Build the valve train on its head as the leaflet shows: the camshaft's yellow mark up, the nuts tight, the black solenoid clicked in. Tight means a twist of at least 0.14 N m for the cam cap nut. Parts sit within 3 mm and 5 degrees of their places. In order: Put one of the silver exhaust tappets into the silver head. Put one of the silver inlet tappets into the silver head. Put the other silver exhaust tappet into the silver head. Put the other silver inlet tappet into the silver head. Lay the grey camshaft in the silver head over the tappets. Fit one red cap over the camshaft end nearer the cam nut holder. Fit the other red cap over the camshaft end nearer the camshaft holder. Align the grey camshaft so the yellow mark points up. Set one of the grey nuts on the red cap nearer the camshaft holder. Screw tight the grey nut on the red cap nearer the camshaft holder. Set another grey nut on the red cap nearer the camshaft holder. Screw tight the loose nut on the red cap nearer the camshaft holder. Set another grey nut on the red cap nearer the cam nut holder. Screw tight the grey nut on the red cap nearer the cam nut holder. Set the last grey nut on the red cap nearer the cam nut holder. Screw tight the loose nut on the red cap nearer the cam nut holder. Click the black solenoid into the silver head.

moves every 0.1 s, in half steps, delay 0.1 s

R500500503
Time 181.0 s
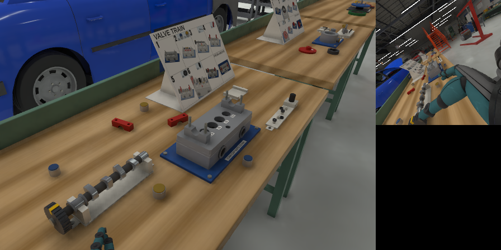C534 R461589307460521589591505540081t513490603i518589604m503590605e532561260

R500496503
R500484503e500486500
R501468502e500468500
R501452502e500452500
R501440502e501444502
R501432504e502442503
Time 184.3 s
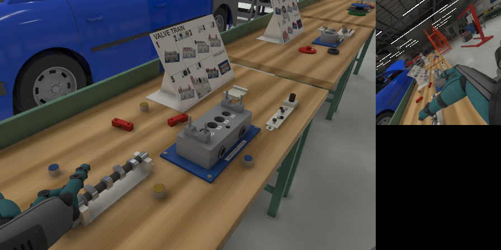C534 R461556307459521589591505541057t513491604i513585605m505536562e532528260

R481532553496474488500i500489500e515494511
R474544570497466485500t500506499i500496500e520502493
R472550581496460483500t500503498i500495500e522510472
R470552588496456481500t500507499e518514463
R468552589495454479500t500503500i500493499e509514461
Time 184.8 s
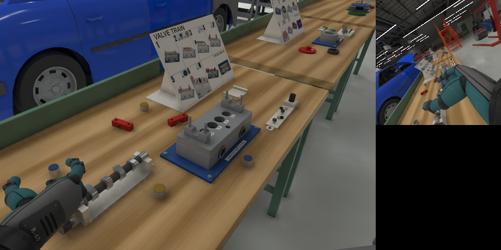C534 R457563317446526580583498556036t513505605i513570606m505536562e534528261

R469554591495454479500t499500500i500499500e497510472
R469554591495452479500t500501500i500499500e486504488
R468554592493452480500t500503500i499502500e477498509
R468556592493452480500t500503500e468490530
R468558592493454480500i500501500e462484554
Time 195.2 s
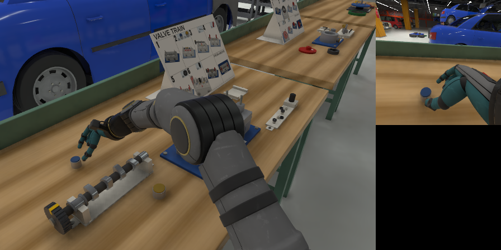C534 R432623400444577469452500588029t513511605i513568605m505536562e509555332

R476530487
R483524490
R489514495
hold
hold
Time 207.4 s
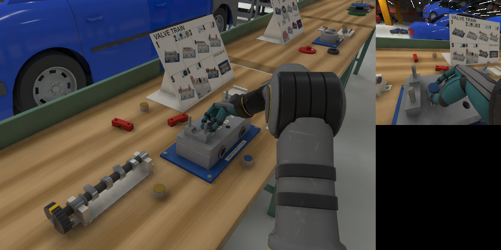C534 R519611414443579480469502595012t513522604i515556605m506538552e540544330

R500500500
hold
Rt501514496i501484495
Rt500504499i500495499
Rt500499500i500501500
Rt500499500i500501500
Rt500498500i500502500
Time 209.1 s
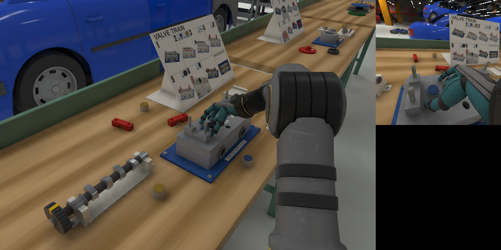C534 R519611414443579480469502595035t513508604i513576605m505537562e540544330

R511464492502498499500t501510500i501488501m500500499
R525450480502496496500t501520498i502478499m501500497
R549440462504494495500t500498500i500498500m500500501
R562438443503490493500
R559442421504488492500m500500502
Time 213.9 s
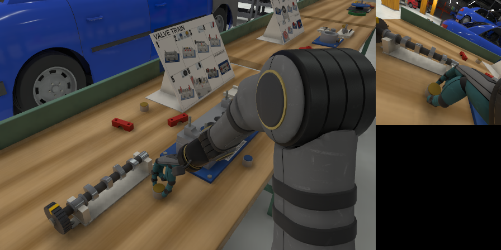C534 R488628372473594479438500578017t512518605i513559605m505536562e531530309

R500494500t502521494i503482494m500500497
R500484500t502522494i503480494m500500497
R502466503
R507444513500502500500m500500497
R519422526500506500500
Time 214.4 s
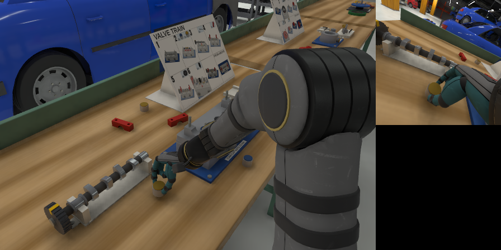C534 R488625372473594479438500578015t513520604i513559605m505536557e531529308

R531404544500512500500
R542392559500516500500i503479493m500500498
R548386567500520500500
R554386572500520500500
R559392579500522500500m500501498
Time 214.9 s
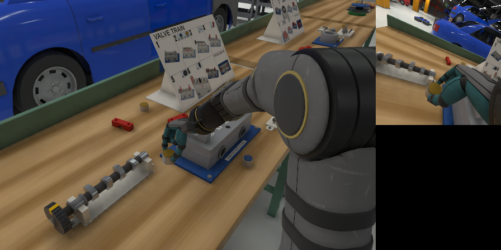C534 R495605382471594481445500584015t513520604i512559605m505536554e533527302

R563406585500522500500
R567424590500522500500
R563446585500518500500
R554466575500514500500
R544484562500512500500
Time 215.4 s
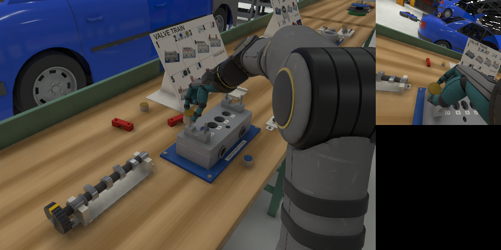C534 R507588399469594485458500591016t513520604i512559605m505537553e534528306

R537494552500510500500
R540502555500510500500
R549510568503514500500
R555526576503516500500
R555550576502518499500
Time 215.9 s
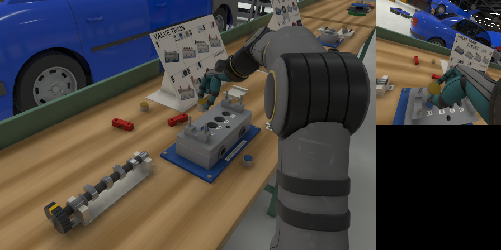C534 R516588412468594488465500594016t513520604i512559605m505537553e535533316

R545570563500516500500
R531582544500514500500
R519576526500512500500
R508560511502510499500
R503538505
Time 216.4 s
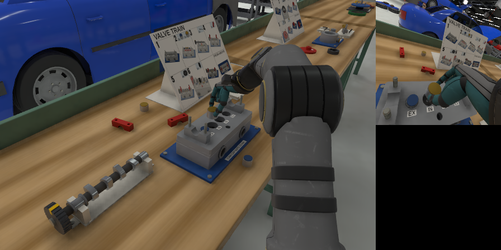C534 R524602422467594491475501597016t513520604i512559605m505537553e537540326

hold
R500508500500502500500
hold
hold
hold
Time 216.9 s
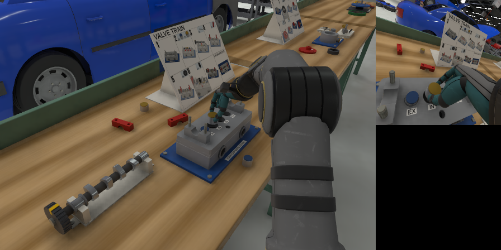C534 R524606423467594492477500597016t513520604i512559605m505537553e537541327

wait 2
R500500500
R500504500501500502500
R500508497
R500512497
R500512497500500503500
R500512500
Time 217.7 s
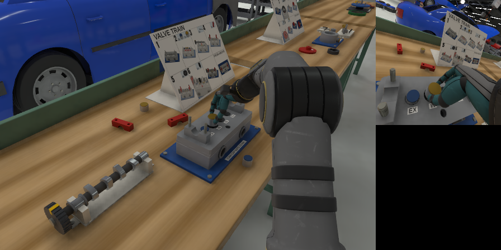C534 R524607422466594492477500597016t513520604i512559605m505537553e537541327

R500512500
R498512501
R497512500
R500514500
R500510500t500521493i504479493
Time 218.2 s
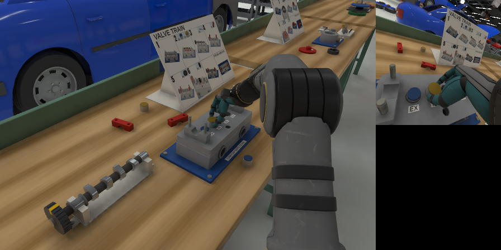C534 R524610422465593492477500597016t513520604i512559605m505537553e538542328

R500506500
hold
hold
Rt501511498i501489498
Rt500500501i499500500
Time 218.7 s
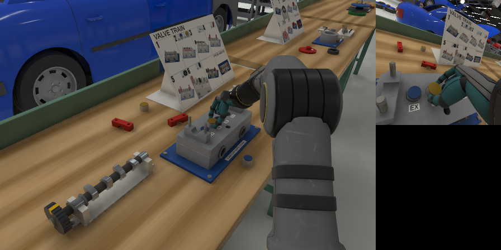C534 R524611422465593492477500597015t512520604i514559605m505537553e538542328

Rt500499500i500501500
Rt500498500i500501500
Rt500498500i500501500
Rt500497500i500502500
Rt500491500i500507500m500499504
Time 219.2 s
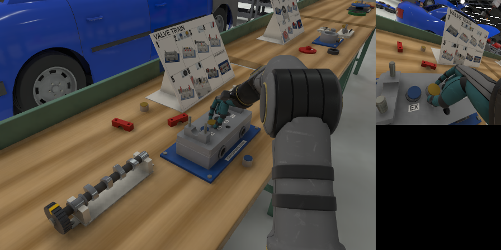C534 R524611422465593492477500597019t512518604i514562606m505537553e538542328

Rt500490500m500499506
Rt500490500i499504500m500499507
Rt500493500m500500505
R498496501m500500504
R498486501
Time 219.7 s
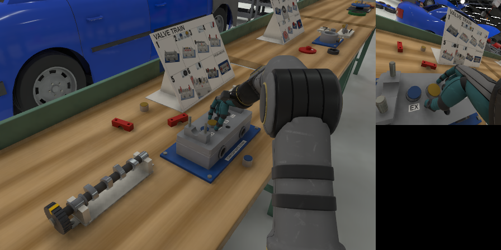C534 R524611422465593492477500597031t513508604i513568606m505536560e538542328

R502474499t500501500i500499500
R505464494500502500500t501512499i501491499m500501500
R517460486501508502500t500503500i500500499m500501501
R529462475501520504500t500502500i500502500
R545464463503530508500
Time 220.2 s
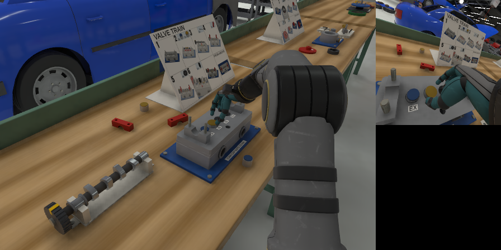C534 R526605421464593493479499598025t513513604i513564605m505537562e538540326

R559466448503538510500
R564472445503540510500
R560482447500536510500
R552492456500532507500
R545500463500526507500
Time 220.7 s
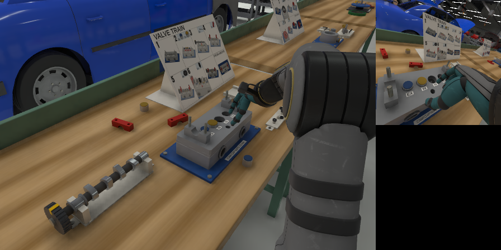C534 R537599412458591505505497600028t513512604i513568605m505537563e539532314

R542508463500528507500
R547520459500532507500
R552536456501538509500
R553554454501542512500
R546564457501544512500
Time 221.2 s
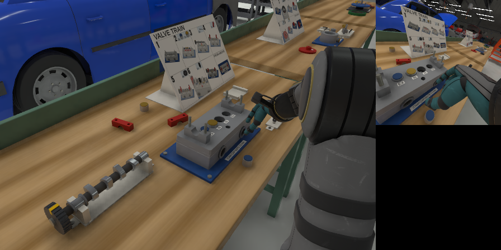C534 R547603404455588516527497596028t513512604i513568605m505537563e540528306

R536564464501542512500
R526562474501538509500
R517562483500532507500
R507556490499526506500
R500546497499520506500
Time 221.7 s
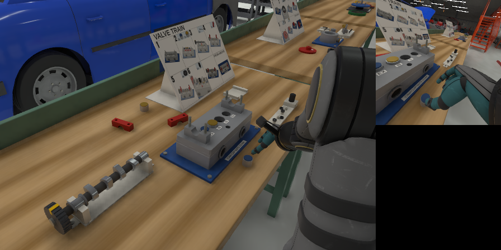C534 R553615398454584529552499585028t513512604i513568605m505537563e541528305

R497532500500514503500
hold
R498508501500504500500
R498502501
hold
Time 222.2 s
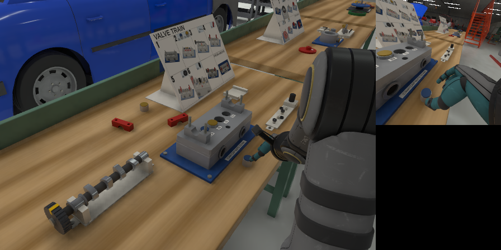C534 R553621398455583532559500581028t513512604i513568605m505537563e541529308

hold
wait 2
R498506504
R495514506
R488526511
R483536514
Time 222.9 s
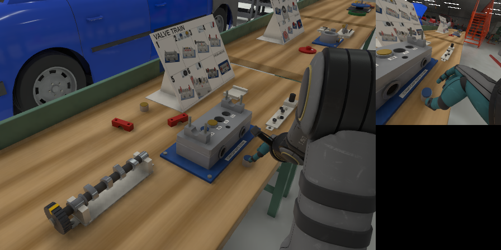C534 R553622399455583532559500581028t513512604i513568605m505537563e541529308

R483536514
R484528512
R490516507
hold
hold
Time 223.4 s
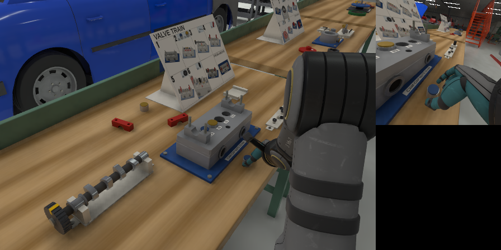C534 R550628401455583532559500581028t513512604i513568605m505537563e539532314

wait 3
R498500501
hold
hold
Rt500505500i500495500
Rt500511500i500489500
Rt500512500i500488500
Rt499511500i500487500
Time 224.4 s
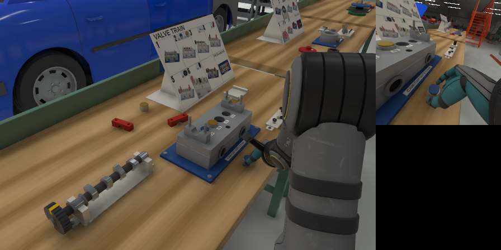C534 R550628401455583532559500581019t513518604i513561606m505537563e539532314

Rt500508500i500496500
Rt500505498i501492497m500499499
R498500501t502513495i503484494m500500497
Rt502519493i504478492
R498494501t502520493i503480493m500500497
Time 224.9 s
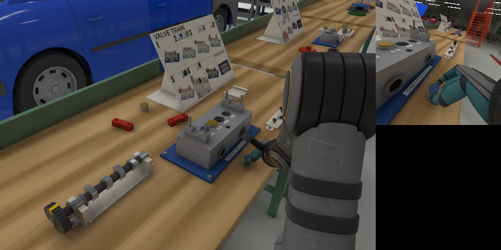C534 R550628401455583532559500581013t513521604i513556605m506537561e539532314

R498486501t502521494i502480493m500500497
R498472501
R498460504m500500497
R497450510499506498500
R493444515500514500500
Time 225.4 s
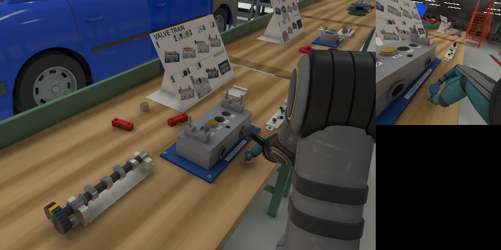C534 R549623401455583532559500581012t513522604i512556605m506537557e539531312

R489434525500522500500m500500498
R484420536500530500500
R482410550500538500500
R479408560502542499500m500501498
R475422565500540500500
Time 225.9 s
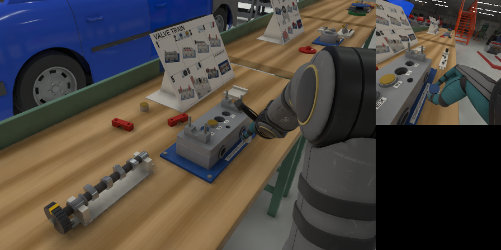C534 R547609408462583540573500568012t513522604i512556605m506537555e539528305

R472444564500534500500
R475466557500528500500
R479484550500522500500
R480494551500520500500
R477498563500522500500
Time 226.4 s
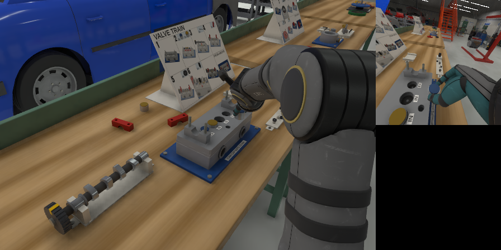C534 R543600420472584547586500551013t513522604i512556605m506538553e538530310

R472500574500528500500
R468502582502530499500
R472510574502530499500
R478520558502528499500
R485528538502524499500
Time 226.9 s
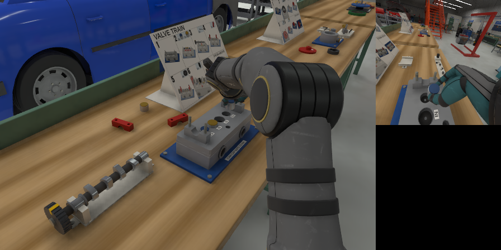C534 R538600435481584551594500534013t513522604i512556605m506538553e534538324

R490530520502518499500
R494526509502512499500
hold
hold
hold
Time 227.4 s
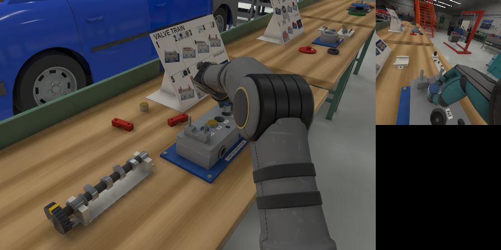C534 R536605439487584553597500524013t513522604i512556605m506538553e530545331

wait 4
R499500498501500502500
R500504497
R502508496
R502512496501500502500
R502514496
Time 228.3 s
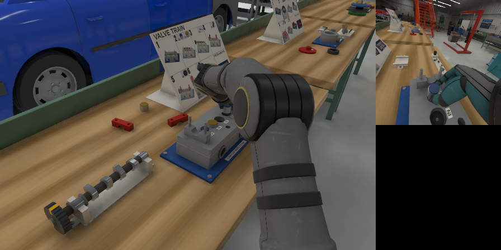C534 R536606438487583554597500523013t513522604i512556605m506538553e530545331

R500514497501500502500
R500512500
R500514500
R500514500
R500516500
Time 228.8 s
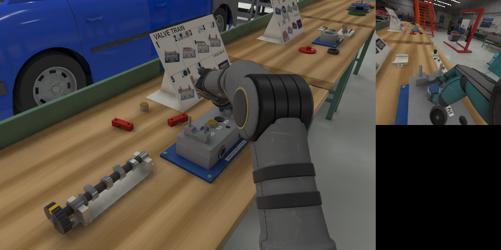C534 R537609438486583555597501523013t513522604i512556605m506538553e530545331

R500510500
hold
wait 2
Rt501511497i502489497
Rt500501500i500499500
R500502500t500499500i500501500
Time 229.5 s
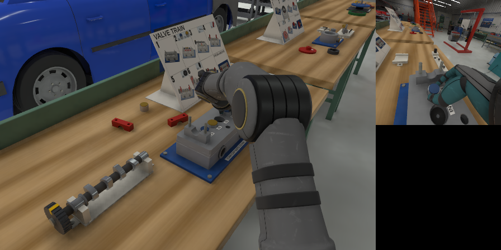C534 R537611438486583555597501524013t513521604i513556605m506538553e530546332

Rt500499500i500502500
Rt500499500i500502500
Rt500498500i500503500
Rt500491500i500510500m500499503
Rt500489500i500513500m500500505
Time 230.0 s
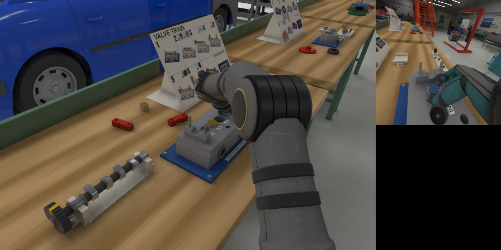C534 R537611438486583555597501523017t513519604i513558605m506538553e530546332

Rt499489500i500513500m500500505
Ri500510500m500500505
Rm500499504
Rt499499500m500499504
R501498502t500502500i500502500
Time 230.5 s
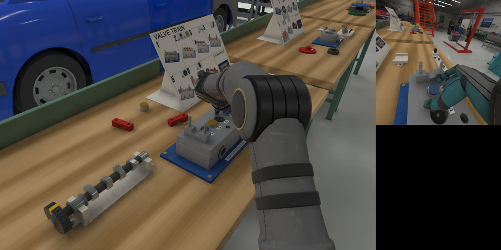C534 R536611438486583555597501523033t513507605i513569605m506537561e530546332

R501490502t500512499i500491499m499500500
R503474500t501520497i501482497m500500497
R501452502t501524496i502478496
R500430500t499494501i499507501m500500501
R500410500m500500502
R500402500
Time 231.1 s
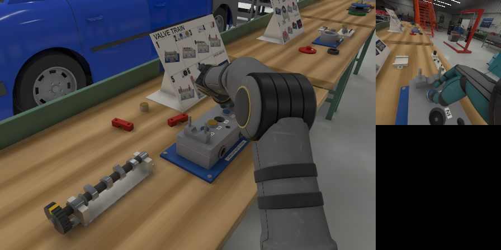C534 R537605438486583555597501523005t514527603i514553603m506536560e531544330

R500408500t500493500m500500501
R500424500i500501500
R498446501
R500464500
hold
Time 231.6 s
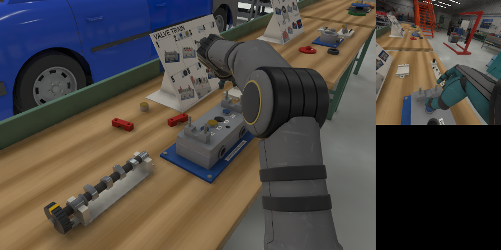C534 R537588438486583555597501523028t513511604i512568605m505536562e532541327

R500492500
hold
hold
hold
B500497500
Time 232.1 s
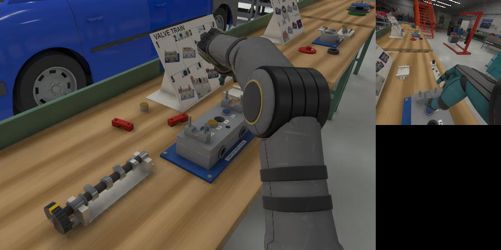C534 R537585438486583555597501523028t513511604i512567605m505536562e532541327

B500489502
B499478504
B499466505
B499455506
B499446508
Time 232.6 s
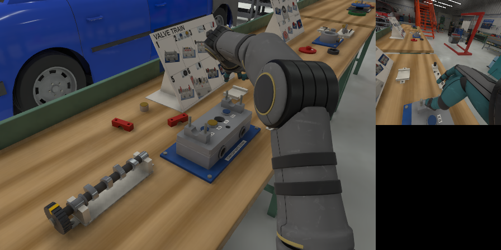C534 R542585446486583555597501525028t513511604i512567605m505536562e538541334

B499440509
B499437509
B499435509
B499435510
B499438509
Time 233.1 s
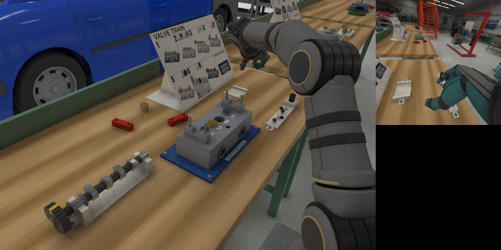C534 R559586471484583554596501528028t513511604i512567605m505536562e557541357

B499444508
B499451507
B499460506
B499471504
B500484503
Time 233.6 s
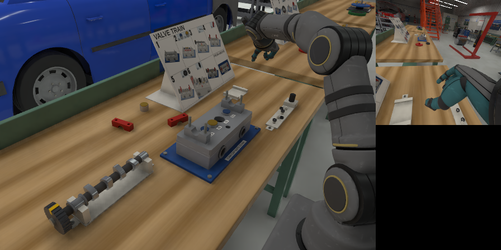C534 R572586491482583553595501530028t513511604i512567605m505536562e574541379

hold
hold
hold
hold
hold
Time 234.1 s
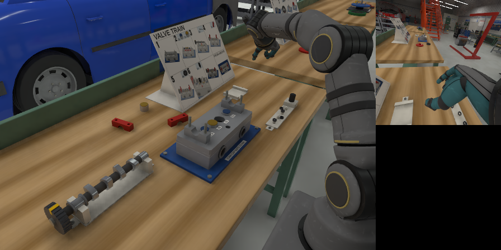C534 R572586492482583553595501531028t513511604i512567605m505536562e576541382

hold
R507500495t500499500i500501500
R518500487500498500500t500497500i500503500
R535500473500494500500
R554498459501492502500
R576498441501488502500
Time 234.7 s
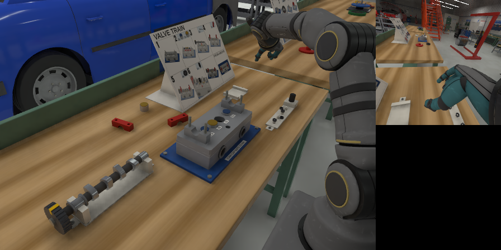C534 R575586490481583553595501532032t512509604i512570605m505536562e577539380

R594498428501486502500
R603498417501482502500
R602500409502482503500
R582500405502480503500
R549500403501480502500
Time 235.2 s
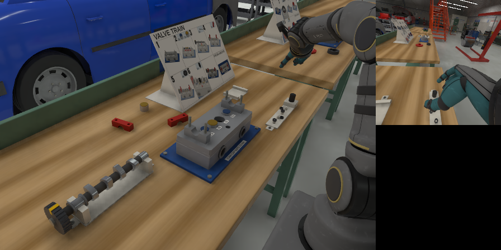C534 R594586475474581552590502543032t512508604i512570605m505536562e585529363

R499500412501476502500
R451500424504474502500
R408500440502474503500
R381502455502476503500
R367502465501478502500
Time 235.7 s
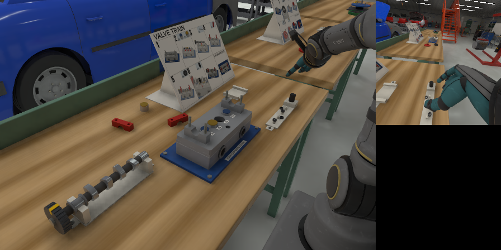C534 R589585458464579549582502557032t512508604i512570605m505536562e583524346

R361502471501480502500
R360500472501482502500
R360500472501482502500
R360500472502482503500
R360502472502482503500
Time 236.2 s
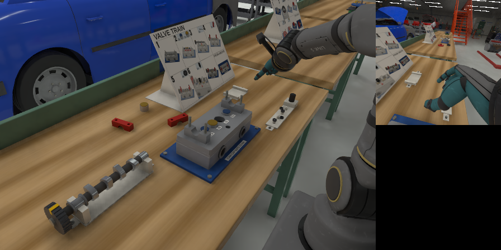C534 R561585452457578545573502568032t512508604i512570605m505536562e580524340

R359502475502482503500
R359504478502482503500
R358510484502480503500
R358516494502478503500
R361526506502478503500
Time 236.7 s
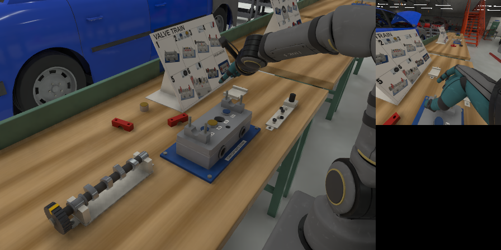C534 R532586447450577540564502577032t512508604i512570605m505536562e579524343

R365536518502480503500
R371546533502480503500e478534614
R375554545502482503500
R386562557502482503500
R393568567504482502500
